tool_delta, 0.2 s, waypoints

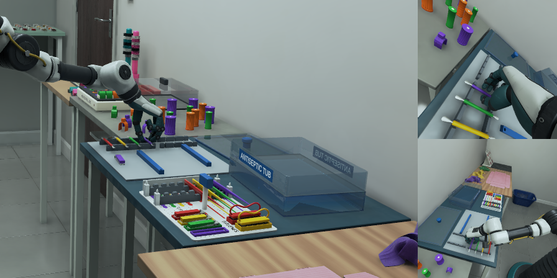R -154 518 2030, 0 100 0, 91 0 42, 15, tips 15 32 124, 24 62 125, 6 62 125, -10 40 66, -21 39 60. Base. Camera 542, 2 24 97, 100 -6 0

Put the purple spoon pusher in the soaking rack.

R500500501500500500492t500504500i500496500m500495500r500500500l500499500 B500500500
